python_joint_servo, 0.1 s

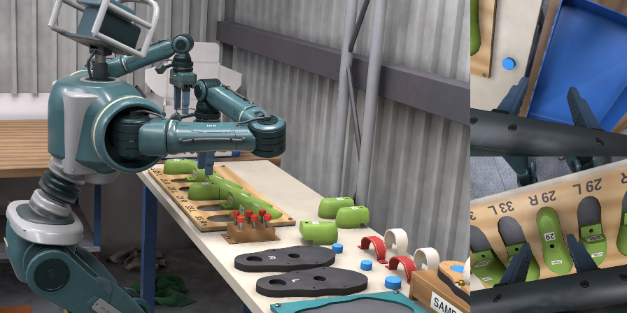R joints 93 30 -76 128 102 -101 104, 298 -75 100, 0 -1 -100, 8 100 -1, 55. L joints 103 73 -78 103 99 -112 32, 400 390 170, 1 0 -100, 0 100 0, 60. Torso joints 256. Base. Camera -469 -1899 633, 41 88 -24, 91 -41 5
right.servo_j([1.622, 0.526, -1.331, 2.236, 1.777, -1.756, 1.810])
right.gripper.move(0.055)
left.servo_j([1.800, 1.278, -1.369, 1.799, 1.735, -1.957, 0.563])
left.gripper.move(0.060)
torso.move(0.256)
base.move(0.000, 0.000, 0.000)

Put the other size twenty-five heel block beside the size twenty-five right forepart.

right.servo_j([1.622, 0.525, -1.332, 2.235, 1.776, -1.756, 1.810])
left.servo_j([1.799, 1.278, -1.369, 1.798, 1.735, -1.957, 0.562])
base.move(-0.001, -0.006, 0.000)
